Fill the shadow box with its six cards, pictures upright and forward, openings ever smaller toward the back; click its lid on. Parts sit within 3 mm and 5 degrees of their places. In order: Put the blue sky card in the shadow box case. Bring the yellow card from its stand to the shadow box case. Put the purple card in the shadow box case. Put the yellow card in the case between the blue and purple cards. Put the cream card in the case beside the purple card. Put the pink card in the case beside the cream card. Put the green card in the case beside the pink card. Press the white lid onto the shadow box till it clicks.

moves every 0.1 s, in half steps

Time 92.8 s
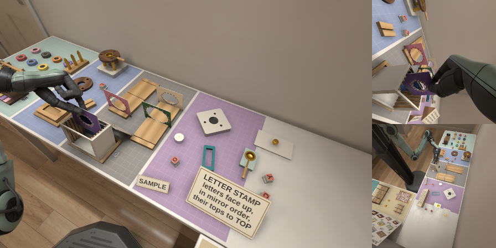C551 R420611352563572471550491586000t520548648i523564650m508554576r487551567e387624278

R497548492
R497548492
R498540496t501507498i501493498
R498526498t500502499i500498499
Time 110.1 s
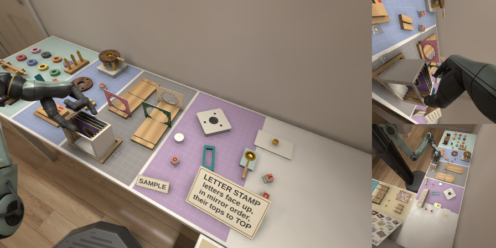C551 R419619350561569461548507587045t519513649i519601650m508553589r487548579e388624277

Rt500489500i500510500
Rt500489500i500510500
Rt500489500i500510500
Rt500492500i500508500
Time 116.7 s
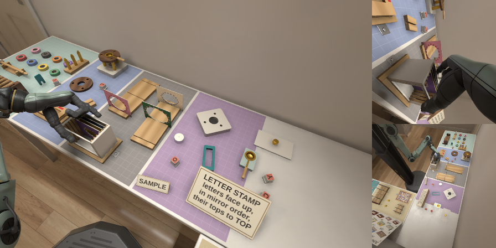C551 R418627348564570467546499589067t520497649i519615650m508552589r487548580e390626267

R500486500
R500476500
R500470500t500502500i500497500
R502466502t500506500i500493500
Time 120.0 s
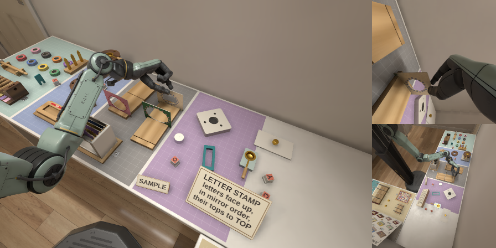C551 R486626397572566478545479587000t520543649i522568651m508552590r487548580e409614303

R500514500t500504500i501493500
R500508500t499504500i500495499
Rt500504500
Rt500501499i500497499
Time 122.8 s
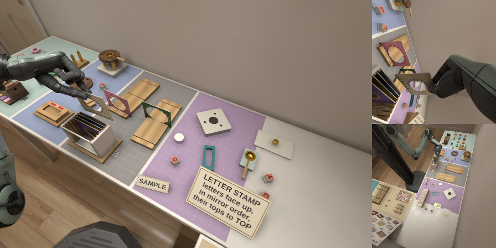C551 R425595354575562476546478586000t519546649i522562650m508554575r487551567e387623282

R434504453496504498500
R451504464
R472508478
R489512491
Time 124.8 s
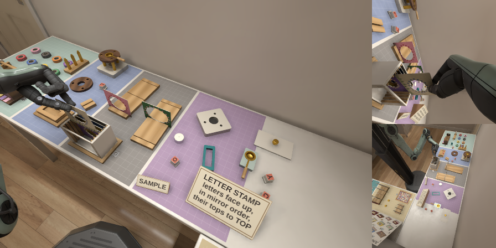C551 R416601348574562473549478585000t519546649i522562650m508554575r487551567e385624275

R496508502
hold
hold
R500500500t503511496i502491497
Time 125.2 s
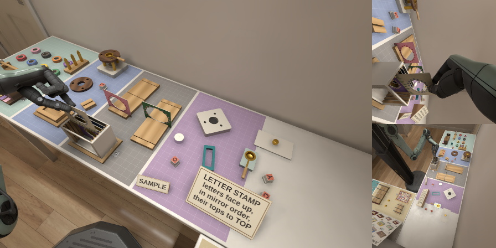C551 R416602349574562473549478585000t519546649i522562650m508554575r487551567e385625275

hold
hold
hold
hold
R500500498500502500500
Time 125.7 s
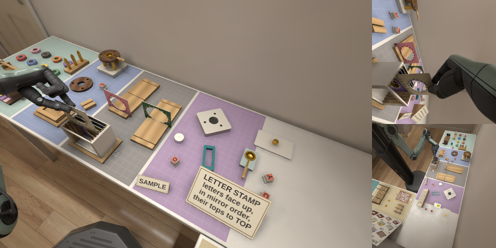C551 R416602348574562473549478585000t520545649i523561650m508554575r487551567e385625275

R500502498500504500500
R500506500
R500510500
R504514498500500502500
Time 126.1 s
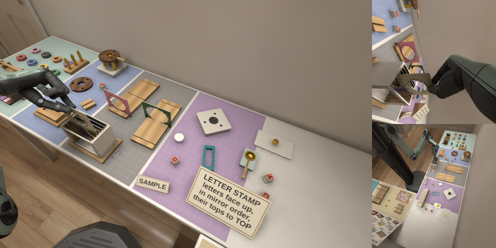C551 R416604348573562472550478584000t520545649i523561650m508554575r487551567e385625275

R506518498502500506500
R506526498505500508500
R506534496504500506500
R506546496502500506500
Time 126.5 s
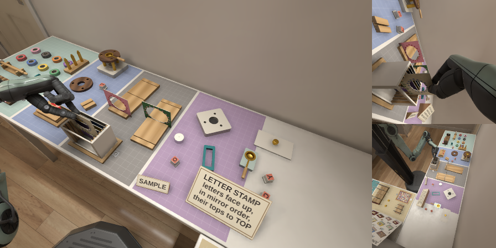C551 R417610348570566474551478583000t520545649i523561650m508554575r487551567e387625271

R504554498502500506500i500493497
R502552500
R500544500t502509497i501495498
R500530500t501504499i501499500
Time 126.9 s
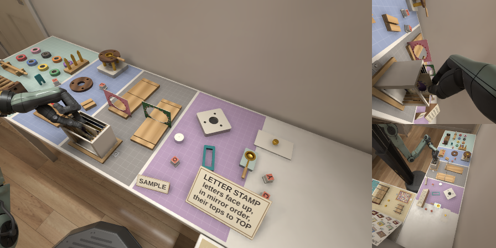C551 R417621347569567474552479583000t520545649i523560650m508554575r487551567e390626265

R500518500t500501500i500501501
Rt501500500
R500502500t500500499i500501500
Rt500499500i500502501
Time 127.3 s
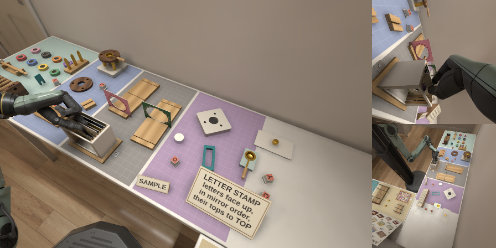C551 R417623348569568474552479583000t520543649i523561650m508554575r487551567e390626263

Rt501497500i500504501
Rt501494500i499510501m500499504r500499503
Rt500491500i498513500m500499507r500497507
Rt499494500i498509499m500500507r500497508
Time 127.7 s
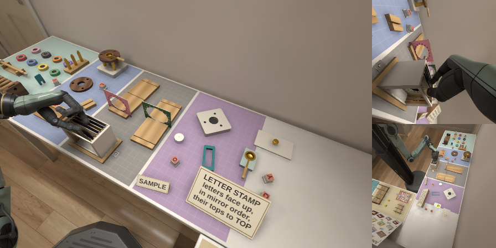C551 R417622347569568474552479583008t520536649i522572651m508553581r487549572e390626263

Rt499498500m500501505r500499507
Rt500501500m500501504r500500505
R500492500t500502500
R500480502t500503500m500500503r500500502
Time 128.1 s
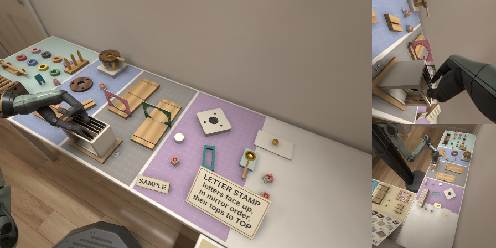C551 R417621348569568474552479583009t520536649i521575650m508554586r487548579e390626264

R505468516
R515462537m500500502
R525468562m500500502
R531486582m500499502
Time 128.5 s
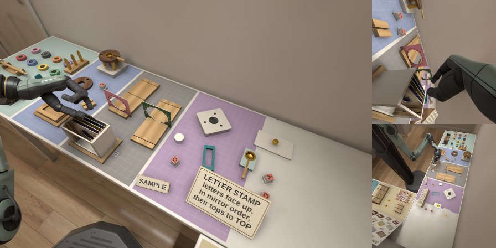C551 R421614358569568474552479583007t520538649i521575650m508553589r487548579e388625273

R536498589
R536502591
R536502591502498502500
R536502591
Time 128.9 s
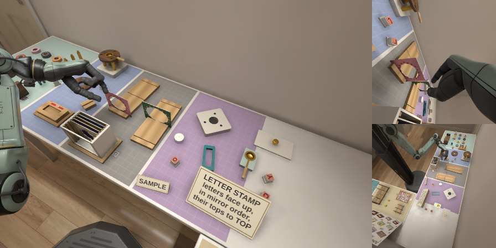C551 R429615378568568473552480583007t520538649i521575650m508553589r487548579e388621289

R531512578
R521526556
R513530533
R505524514
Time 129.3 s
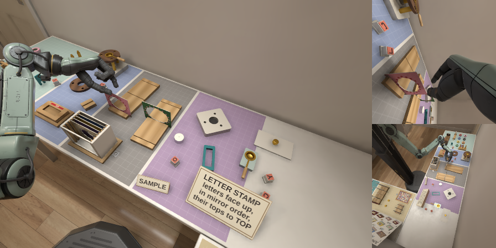C551 R433619389568568474552480583007t520538649i521575650m508553589r487548579e389617298

R500516502
R500508500
R500504500
hold
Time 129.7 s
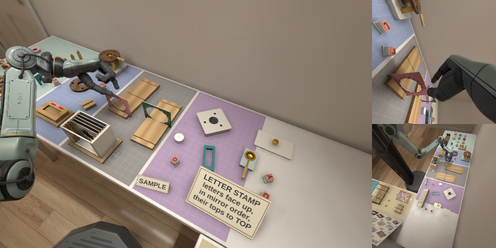C551 R433621389568568474552479583007t520538649i521575650m508553589r487548579e389618297

hold
hold
R500508500500502502500
R500516500t500502500i500499500
R502522500t500505500i501496500
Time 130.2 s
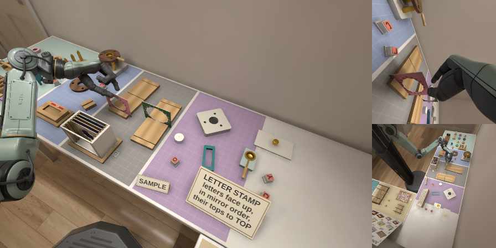C551 R433624389568569474553480583005t520539649i521574650m508553589r487548579e389618297

R502524500t500505500
R500522500t500505500i501495500
R500516500t500505500i500496500
Rt500505500i500496500
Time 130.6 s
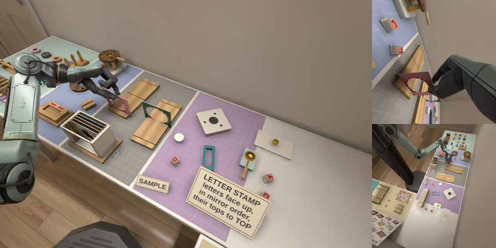C551 R434628389568569474553480583000t520545649i522568650m508553589r487548579e389618295

Rt500505500i500495500
Rt499504500i500495500
Rt500501499
Rt501505498i501496498m500500499r500500499
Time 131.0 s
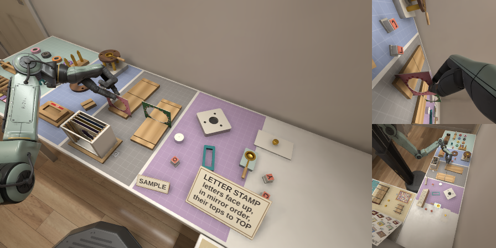C551 R434628389568569474553480583000t519547649i522566651m508553589r487548579e389619295

Rt501509497i501493497m500500496r500500497
R500498500t501511496i501492496r500500496
R500488500m500500496
R500472500i502491497m500500496r500500497
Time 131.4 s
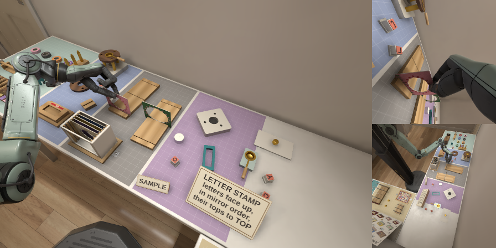C551 R434626389568569474552480583000t520549648i522565650m508553585r487549575e389618295

R500448500t501509497m500500496r500500497
R498428496i502490497m500500496r500500497
R495414488m500500496r500501497
R490412477
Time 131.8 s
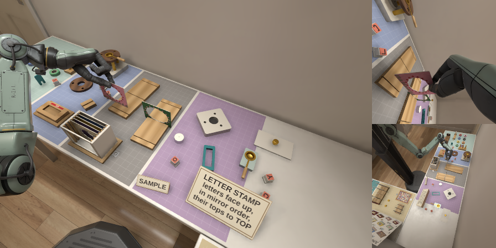C551 R433610387568569474552479583000t520549648i523565650m508553579r487549571e389616300

R483420459498500498500m500500497r500501497
R475432444498498496500
R468452428498498496500m500501498r500501497
R465470417498500496500
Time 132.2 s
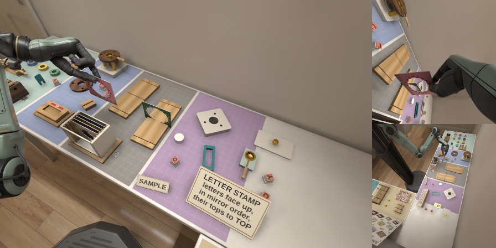C551 R427596374569568475550479584000t520549648i523565650m508553577r487550568e386617298

R462488411496500494500
R460498411
R461502413496500496500
R465502419496500496500
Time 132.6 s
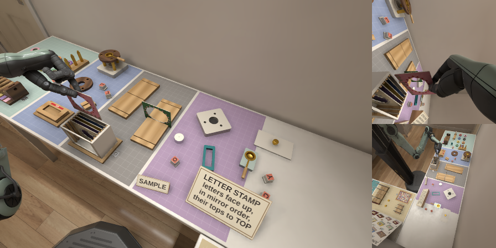C551 R419595354572565475548479585000t520549648i523565650m508554576r487551567e384622285

R472504434496500496500
R480506452
R488508473
R495512490
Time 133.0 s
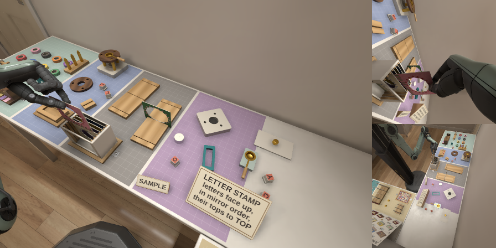C551 R415596345573564475548479585000t520549648i523565650m508554576r487551567e384624277

R498508498t502509497r500501500
R500504500
R500502500
hold
hold
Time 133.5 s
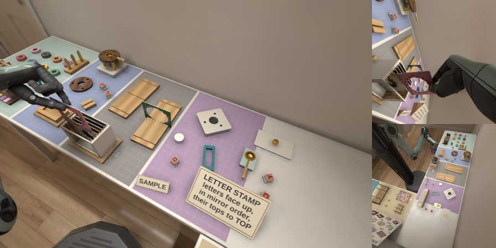C551 R415597345572564474548480585000t520549648i523565650m508554576r487552567e384624276

hold
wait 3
R500504498502498498500
R502510496504498496500
R502512496
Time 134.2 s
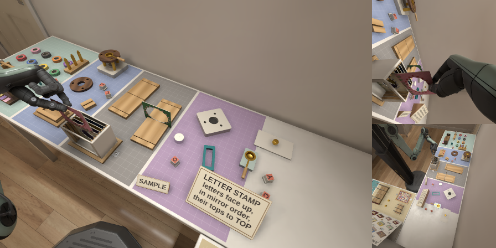C551 R415599345574563476547477585000t520549648i523565650m508554576r487552567e385625274

R500512498502500498500
R500512500
R500512500
R498510500
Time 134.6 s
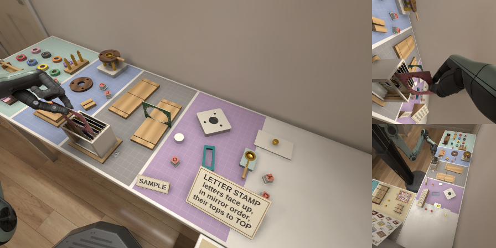C551 R415601345574562476547477585000t520549648i523565650m508554576r487552567e386625271

R496506502
R498504502
hold
hold
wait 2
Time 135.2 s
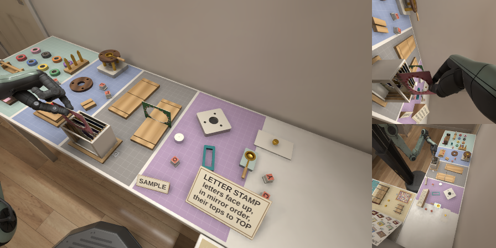C551 R415602345574563476547477585000t520549648i523565650m508554576r487552567e386625271

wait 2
R500500500502502500500
hold
R500504500
R500508498500500502500
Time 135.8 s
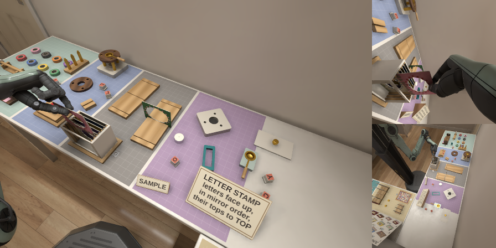C551 R415603345574563476548476584000t520549648i523565650m508554576r487552567e386625271

R502514498500500504500t503509497
R506518498502500504500
R508526495502500506500
R506534496503500508500
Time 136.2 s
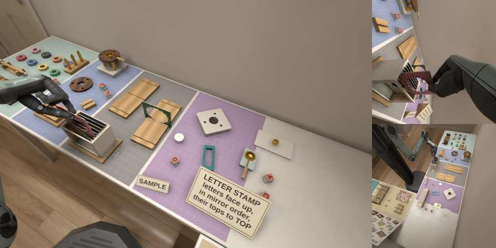C551 R416607344572565477549477584000t521549648i523565650m508554576r487552567e388626268

R504546498502500506500
R504554498502500504500
R504552500
R502544500t502507498i501493497
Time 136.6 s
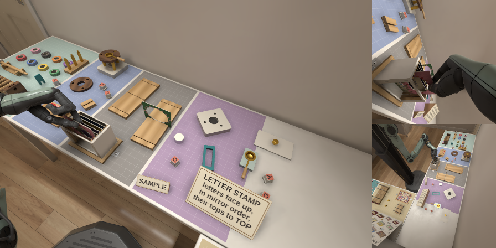C551 R416618344570568477550477584000t521549648i523565650m508554576r487552567e391627261

R500530500t500502499i500498499
R498518500t500499500i500501500
hold
R500502500t500499500i500501500
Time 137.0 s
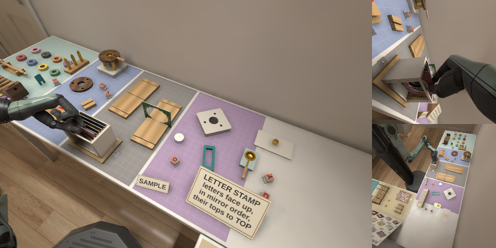C551 R416622344570568478549477584000t520547648i523566650m508554576r487552567e392627258

Ri500501500
Rt501497500i500503500
Rt500493500i499506500m500499503r500499503
Rt500493500i499506500m500497505r500499506
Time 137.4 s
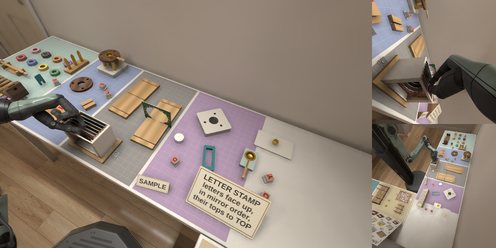C551 R416622344570568478549477584000t521544648i522570650m508553577r487551568e392627258

Rt499494500i499505500m500499508r500499506
Rt499494501i499502500r500499507
Rt499495501i499501500m500500504r500499506
Rt499495501m500500503r500499505
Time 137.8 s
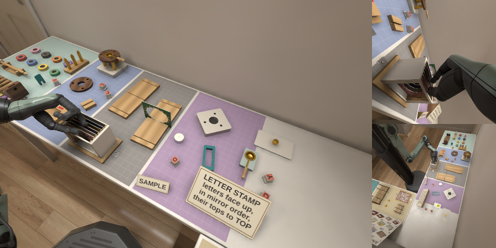C551 R416622344570568478549477584004t519540648i521574650m508552585r487549577e392627259

hold
Rt500496501m500500503r500499501
hold
Rm499501502
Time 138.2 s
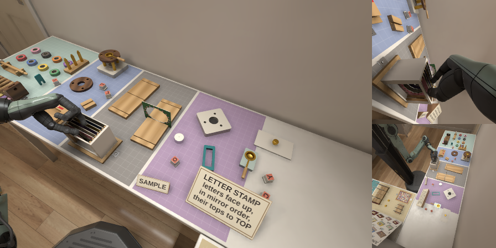C551 R416622344570568478549477584006t519537649i521574650m508552588r487548580e392627259

hold
R500496500
R502484500
R510472503t501498500
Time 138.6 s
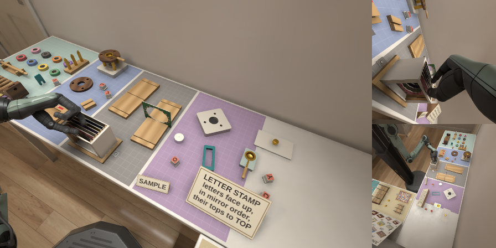C551 R416621344570568478549477584008t519536649i521574650m508553589r487548580e392627259

R531464513t501500500
R553466528t500502499
R571480536500498500500
R584494543500498500500t500502500
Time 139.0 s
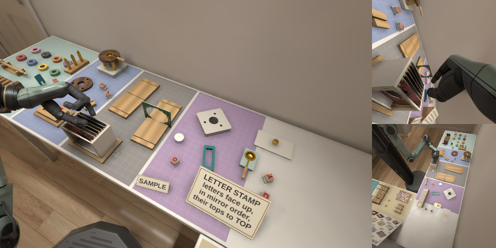C551 R427614349569568478549478584007t519537648i521574650m508553589r487548580e391626265

R590500543500498500500
R588500545
R588502545500496500500
R588502545
